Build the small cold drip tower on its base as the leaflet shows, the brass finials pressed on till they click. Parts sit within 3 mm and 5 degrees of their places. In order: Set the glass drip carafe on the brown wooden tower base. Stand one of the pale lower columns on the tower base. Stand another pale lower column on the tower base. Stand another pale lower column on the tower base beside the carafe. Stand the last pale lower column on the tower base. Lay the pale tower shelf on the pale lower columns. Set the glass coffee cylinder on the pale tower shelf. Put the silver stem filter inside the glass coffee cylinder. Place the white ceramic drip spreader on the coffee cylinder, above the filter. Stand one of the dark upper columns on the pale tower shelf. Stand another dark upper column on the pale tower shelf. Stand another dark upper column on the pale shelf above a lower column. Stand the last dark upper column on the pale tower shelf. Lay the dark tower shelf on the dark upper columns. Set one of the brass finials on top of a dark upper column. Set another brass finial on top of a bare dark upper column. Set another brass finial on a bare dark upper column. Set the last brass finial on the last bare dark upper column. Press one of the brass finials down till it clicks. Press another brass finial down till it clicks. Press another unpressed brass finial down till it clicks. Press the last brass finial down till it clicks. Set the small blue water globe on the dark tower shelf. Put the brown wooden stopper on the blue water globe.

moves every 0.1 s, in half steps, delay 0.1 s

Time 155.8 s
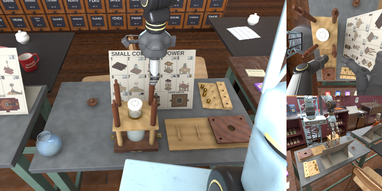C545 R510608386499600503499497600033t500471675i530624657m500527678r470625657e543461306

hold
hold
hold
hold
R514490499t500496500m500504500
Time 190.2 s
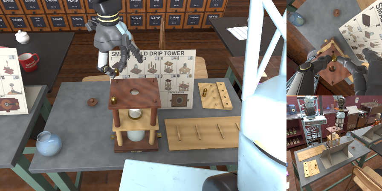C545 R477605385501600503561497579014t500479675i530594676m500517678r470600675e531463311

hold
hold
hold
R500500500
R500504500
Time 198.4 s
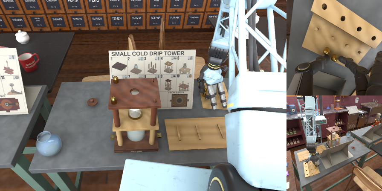C545 R587683437500600500536500407023t500476676i530624657m500522678r470625657e560519376

Rt500505500m500495500
Rt500505500m500495500
Rt500501500m500499500
Rt500504498i500499501m500493497r500498502
Rt500508496i500495504m500486494r500493506
Rt500511495i500491508m500482492
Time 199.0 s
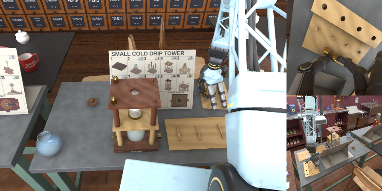C545 R587683437500600500536500407017t500479676i530624657m500519678r470624657e560519376

Rm500483493r500492506
Ri500492506r500492506
R500486498500498500500i500492506r500492506
R499462494i500492505r500492505
R498436478500496500500i500492505r500492505
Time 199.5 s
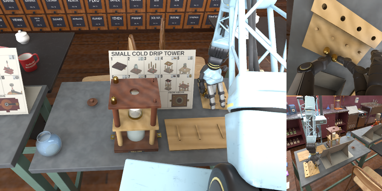C545 R587683437500600500537500407014t500480675i530613667m500517677r470613666e560518375

R495422452500492498500r500492505e497424450
R493422430500490498500i500494503r500492505e499414439
R492430416500490500500i500494503r500492504e498418435
R487438409498488500500e496424434
R484444405498488500500i500495503e493428432
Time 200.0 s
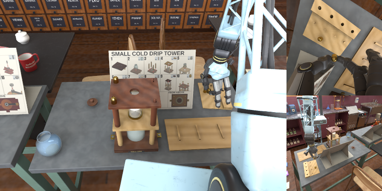C545 R585664423501600501543501410014t500480675i530602673m500517677r470601674e559499362

R480446404498486500500i500495502r500496501e491432432
R478446406498486500500e489434429
R472446408496486501500e486438425
R467444411496486501500i500498501
R459442414498486500500
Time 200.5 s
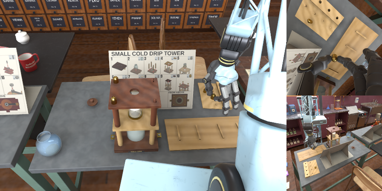C545 R579649398501600501554500416014t500480675i530596676m500517677r470594676e556480342

R452442420498484500500
R443442425496484501500
R436440433496486501500
R430440442498486500500
R423442447498484500500
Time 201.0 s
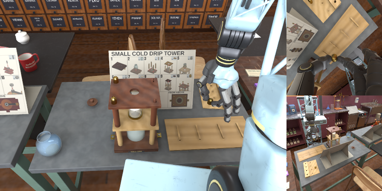C545 R564631375501600500566500425014t500480675i530594677m500517677r470594676e546463312

R416444457496486499500
R412444464496486501500
R409444471498486500500
R408444475498486500500
R404446479498488500500
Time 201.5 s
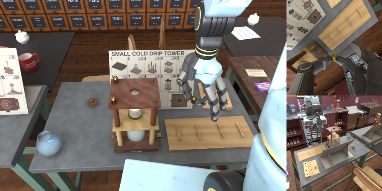C545 R543618365502600499575498434014t500480675i530594677m500517677r470594676e542457294

R403448484498488502500
R404456486498490502500
R404466488498490502500
R421486493498492502500
R451510497
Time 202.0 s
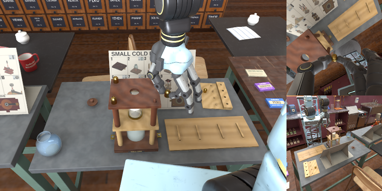C545 R518605360502600499581498442014t500480675i530594677m500517677r470594676e540455281

R478522500498498502500
R492514501
hold
hold
hold
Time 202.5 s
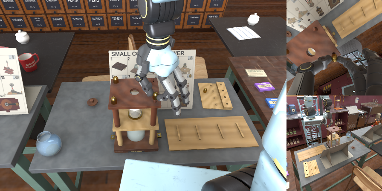C545 R511608360501600498583498444014t500480675i530594677m500517677r470594676e538456284

R500502502
R498506500
R498510500
R498510500
R500510500
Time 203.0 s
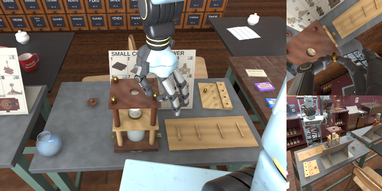C545 R510609360501600498583498444014t500480675i530594677m500517677r470594676e537456286

R500510500
R500508500
R500504500
hold
hold
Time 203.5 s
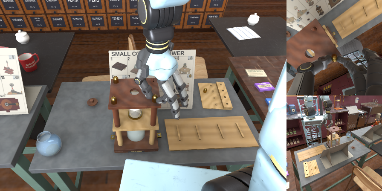C545 R510611360501600498583498444014t500480675i530594677m500517677r470594676e537456287

Rt500505498m500491497
Rt500499500m500499500
Rm500501500
hold
Rt500499500m500501500
Ri500502499m500501500r500502499
Rt500495500i500506497m500505500r500506498
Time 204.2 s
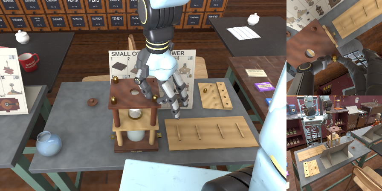C545 R510611360501600498583498444018t500479675i530594677m500520678r470594676e537456287

Rt500494500i500517491m500506500r500517491
Ri500519489m500504500r500520489
Ri500518488m500502500r500519488
R500488500i500514489r500514490
R500468500i500510492r500509493
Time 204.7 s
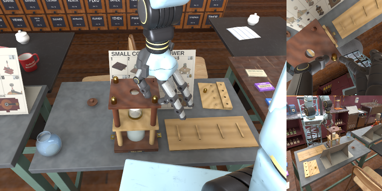C545 R510611360501600498583498444029t500473675i530613666m500525678r470615665e537456287

R509456504i500507495r500505495
R525456512500504500500
R548474526500508500500r500503497
R571500540500510500500
R587524551500512500500r500505496
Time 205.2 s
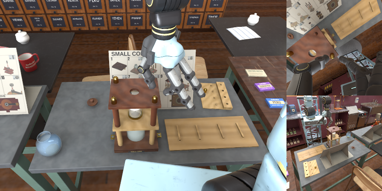C545 R516602363501600499581499441030t500472675i530624657m500525678r470620661e540455281

R592534556500514500500r500505496
R590536556502514498500r500503497
R588536558502516498500r500501499
R587536561502516500500
R584536567502518500500
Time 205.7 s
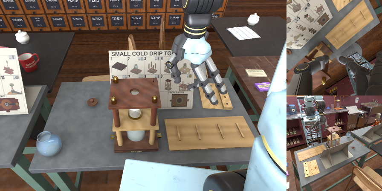C545 R539610377500600498573499432030t500472675i530624657m500525678r470623658e541458297

R581538570502518500500
R577538573502518498500
R573538576502518498500
R568536579502520500500e524538583
R565536583502520500500e527542580
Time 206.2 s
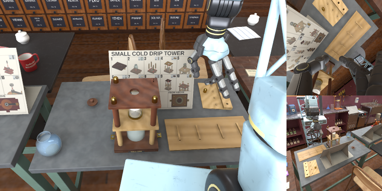C545 R561620396500600498561499421030t500472675i530624657m500525678r470623658e545466320

R562536588502520500500
R558536591502518500500
R552536592504518499500
R550540592504518499500
R546544591502518500500
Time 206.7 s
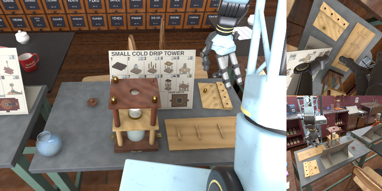C545 R579631422500600499544499410030t500472675i530624657m500525678r470623658e552483346

R542552590502518500500
R538562584502518500500
R530576570504516499500e523574567
R519592547504514499500
R509604527504514499500
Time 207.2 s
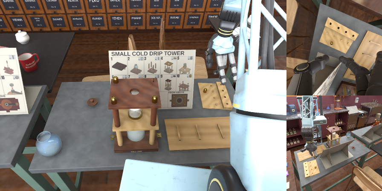C545 R589646442499600499530499405030t500472675i530624657m500525678r470623658e557499362

R502610512502514500500
R498600502502510500500
R496580499502508500500
R498548498
R498520500
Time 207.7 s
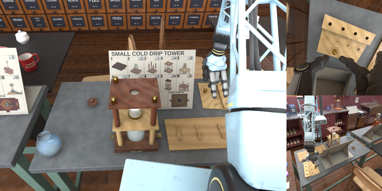C545 R590672446499600500520500402030t500472675i530624657m500525678r470623658e559517374

hold
hold
hold
hold
R500480498500498500500
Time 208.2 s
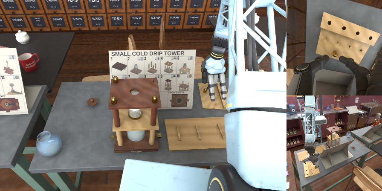C545 R590675446499600500519500402030t500472675i530624657m500525678r470623658e559518375

R500464498500496500500
R500472498500496500500
R499498496500496498500
R500522498500496498500e507510505
R498534498500496500500
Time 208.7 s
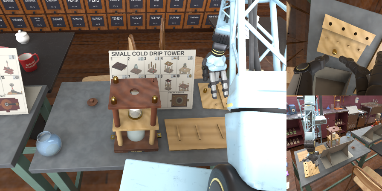C545 R590671445500600500523500403030t500472675i530624657m500525678r470623658e558515374

R500526500
R500512500
hold
R500498498
R500502498
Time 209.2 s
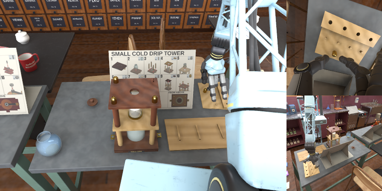C545 R590675445500600500524500403030t500472675i530624657m500525678r470623658e560518375

R500516498
R500532498
R500538500
R500534500
R500522500
